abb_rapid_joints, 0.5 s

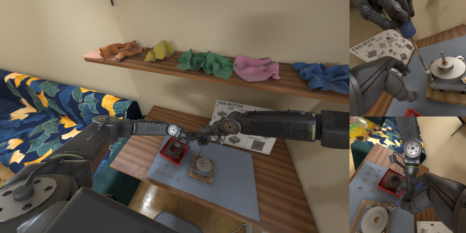R joints 101 23 -125 99 104 -26 -1, 476 4 247, -14 -4 -99, 38 92 -9, 16, tips 11 23 104, 20 48 105, 3 56 105, -9 36 47, -18 35 43. L joints 60 35 -95 81 110 -19 -33, 517 38 127, -8 -32 -94, -58 78 -22, 49, tips 13 -8 104, 20 -70 106, 5 -70 105, -8 -34 55, -18 -33 50. Torso joints 841. Base. Camera 131 28 753, 66 23 -71, 33 -94 0
T_ROB_R: MoveAbsJ [101.0,23.4,-125.2,98.7,104.5,-26.2,-0.7], vmax, fine, tool0;
T_ROB_R: g_MoveTo 16.1;
T_ROB_R: Set_thumb [11.3,23.5,103.8];
T_ROB_R: Set_index [20.0,48.5,104.7];
T_ROB_R: Set_middle [2.7,55.9,105.0];
T_ROB_R: Set_ring [-8.6,36.0,47.0];
T_ROB_R: Set_little [-18.2,34.6,43.0];
T_ROB_L: MoveAbsJ [59.9,35.1,-95.1,80.9,109.6,-19.0,-32.6], vmax, fine, tool0;
T_ROB_L: g_MoveTo 48.9;
T_ROB_L: Set_thumb [12.6,-8.5,104.5];
T_ROB_L: Set_index [19.7,-69.9,105.6];
T_ROB_L: Set_middle [5.4,-70.1,105.4];
T_ROB_L: Set_ring [-8.1,-33.9,55.5];
T_ROB_L: Set_little [-18.0,-32.6,50.0];
Set_torso [841.2];
Set_base [0.0,0.0,0.0];

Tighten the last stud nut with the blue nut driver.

T_ROB_R: MoveAbsJ [85.6,16.0,-104.7,72.7,125.1,-70.8,-77.5], vmax, fine, tool0;
T_ROB_R: g_MoveTo 1.1;
T_ROB_R: Set_thumb [11.1,45.4,95.9];
T_ROB_R: Set_index [18.6,45.4,103.7];
T_ROB_R: Set_middle [4.0,38.5,96.9];
T_ROB_R: Set_ring [-8.5,35.7,47.1];
T_ROB_R: Set_little [-17.8,34.6,43.0];
T_ROB_L: MoveAbsJ [59.6,35.0,-95.0,80.7,109.7,-19.1,-33.0], vmax, fine, tool0;
T_ROB_L: g_MoveTo 49.6;
T_ROB_L: Set_index [19.7,-70.0,105.6];
T_ROB_L: Set_middle [5.4,-70.2,105.4];
T_ROB_L: Set_ring [-8.1,-33.8,55.2];
T_ROB_L: Set_little [-17.9,-32.6,50.1];
Set_torso [842.8];
